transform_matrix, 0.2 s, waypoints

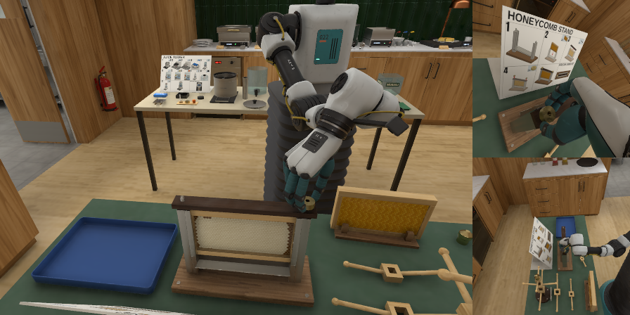R 604 -221 253, 0 1 -100, 47 -88 -1, 27, tips 15 27 124, 23 69 125, 6 67 125, -10 40 66, -22 40 59. Base. Camera 1013 -397 599, -86 7 -50, 9 100 -2
matrix: 0.884 0.467 -0.004 0.604 0.468 -0.884 0.010 -0.221 0.001 -0.011 -1.000 0.253; gripper: 0.027; thumb: 0.015 0.027 0.124; index: 0.023 0.069 0.125; middle: 0.006 0.067 0.125; ring: -0.010 0.040 0.066; little: -0.022 0.040 0.059
base: 0.000 0.000 0.000

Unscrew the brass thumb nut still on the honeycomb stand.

matrix: 0.554 0.833 -0.004 0.603 0.833 -0.554 0.001 -0.222 -0.001 -0.004 -1.000 0.254; gripper: 0.008; thumb: 0.016 0.039 0.121; index: 0.023 0.063 0.124; middle: 0.006 0.061 0.123; ring: -0.010 0.040 0.063; little: -0.021 0.040 0.056
base: 0.000 0.001 0.000
